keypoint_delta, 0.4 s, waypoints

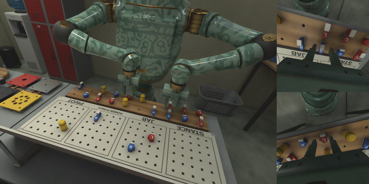R -18 449 615, 1 100 0, 97 -1 -26, 42. L 199 439 505, 0 100 0, 97 0 -26, 42. Base. Camera 1326, 5 58 82, 100 -8 0

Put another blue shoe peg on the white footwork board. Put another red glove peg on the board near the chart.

R500520497501500501501500501 L498521500501499500501499500 B500500500
